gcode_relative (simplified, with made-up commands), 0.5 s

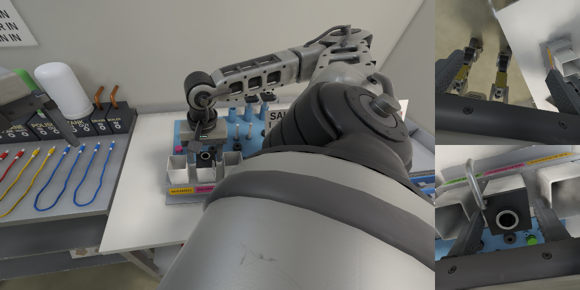R 272 -343 149, 0 0 -100, 82 57 0, 65. L 396 -78 335, 0 0 -100, 0 -100 0, 110. Base. Head -61 46. Camera 80 -70 541, 34 -61 -72, -87 -49 0

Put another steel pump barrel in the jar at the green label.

T1 G91 G1 X-0.3 Y0.3 Z44.0
